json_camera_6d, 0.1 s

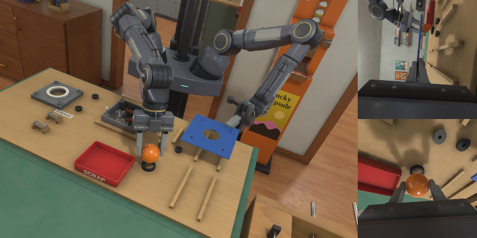R -84 96 796, -12 95 30, 97 4 24, 56. L 172 24 934, -65 35 -67, -18 79 59, 3. Base. Camera 634, 18 -79 -59
{"right": {"position": [-0.084, 0.096, 0.796], "rotation": [-0.212, -0.318, 0.924, 0.970, 0.044, 0.238], "gripper": 0.056}, "left": {"position": [0.172, 0.024, 0.934], "rotation": [-0.736, -0.508, 0.448, -0.183, 0.786, 0.590], "gripper": 0.003}, "base": [0.000, 0.000, 0.000]}

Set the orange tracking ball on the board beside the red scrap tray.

{"right": {"position": [-0.087, 0.113, 0.806], "rotation": [-0.217, -0.308, 0.926, 0.969, 0.048, 0.243], "gripper": 0.046}, "left": {"position": [0.172, 0.023, 0.934], "rotation": [-0.736, -0.507, 0.449, -0.184, 0.788, 0.587], "gripper": 0.000}, "base": [0.000, 0.000, 0.000]}
